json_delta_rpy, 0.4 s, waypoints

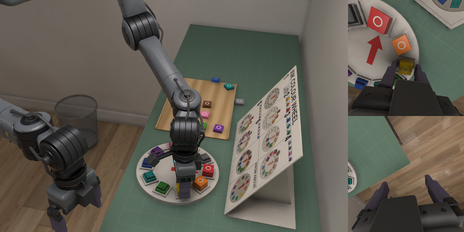R 349 -259 957, 0 0 -100, 0 -100 0, 94. L 445 34 839, 0 0 -100, 64 -77 0, 46. Base. Camera 790 -589 1641, -41 68 -61, 85 53 2

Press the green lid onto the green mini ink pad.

{"right": {"position": {"x": 0.4, "y": 0.4, "z": -0.3}}, "left": {"position": {"x": -4.9, "y": 13.3, "z": 21.7}, "rotation": {"roll": -0.2, "pitch": -0.2, "yaw": -0.8}}, "base": {"forward": 0.1, "left": -0.1, "turn_left": 0.0}}
